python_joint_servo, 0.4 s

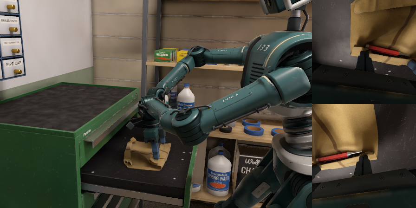R joints 87 28 -119 85 -81 65 -127, 451 -151 799, -17 0 -98, 1 -100 0, 2. L joints 58 8 -74 71 65 -94 59, 449 4 800, -16 1 -99, -1 -100 -1, 2. Torso joints 404. Base. Camera 289 932 1265, 17 -95 -26, -98 -19 3
right.servo_j([1.520, 0.487, -2.075, 1.481, -1.411, 1.141, -2.223])
right.gripper.move(0.002)
left.servo_j([1.016, 0.134, -1.296, 1.242, 1.131, -1.647, 1.028])
left.gripper.move(0.002)
torso.move(0.404)
base.move(0.000, 0.000, 0.000)

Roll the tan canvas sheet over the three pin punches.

right.servo_j([1.487, 0.429, -2.045, 1.313, -1.369, 1.180, -2.329])
right.gripper.move(0.001)
left.servo_j([1.052, 0.066, -1.286, 1.054, 1.133, -1.622, 0.921])
left.gripper.move(0.001)
